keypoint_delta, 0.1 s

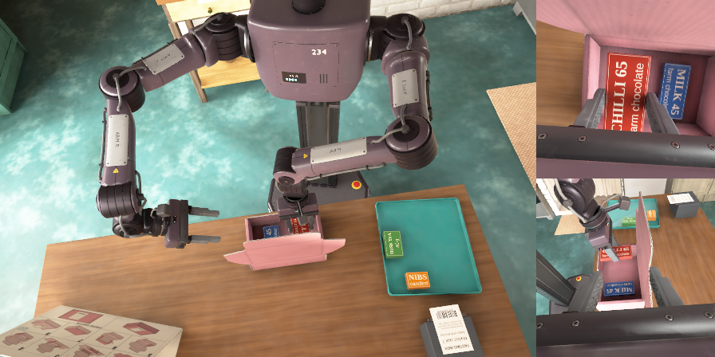R -251 907 360, 84 53 9, 10 0 -99, 59. L -39 1098 422, 3 97 -26, -99 0 -11, 52. Base. Camera 1207, -11 88 47, 99 12 0

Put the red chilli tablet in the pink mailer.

R501499500499501501500501501 L495503499502499500493500498 B500500500
